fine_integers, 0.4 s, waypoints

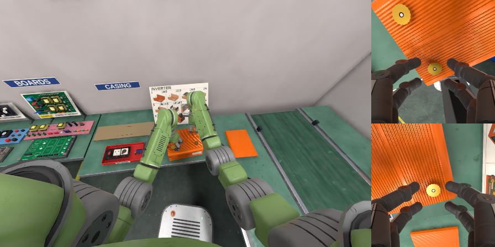R 589 16 941, 0 0 -100, 100 7 0, 38, tips 19 -27 147, 18 26 147, -18 27 147, -18 -26 147. L 451 131 940, 0 0 -100, -20 -98 0, 38, tips 19 28 147, 18 -26 147, -18 -27 147, -18 26 147. Base. Head 7 52. Camera 109 10 1603, 61 7 -79, 12 -99 0
58949,1595,94118,21450,22938,72,3776,1866,-2736,14675,1842,2640,14654,-1842,2665,14681,-1842,-2636,14714,45120,13076,93993,31255,-3122,23,3819,1868,2783,14668,1842,-2636,14715,-1842,-2653,14703,-1842,2632,14685,0,0,0,1191,9020

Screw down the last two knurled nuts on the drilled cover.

56500,-4340,95991,21467,22946,43,5251,1867,-3376,14665,1842,3387,14641,-1842,3363,14672,-1842,-3376,14702,44981,17579,95894,31257,-3120,-18,5268,1869,3376,14658,1842,-3365,14699,-1842,-3394,14693,-1842,3365,14674,2,-2,-2,1185,9019
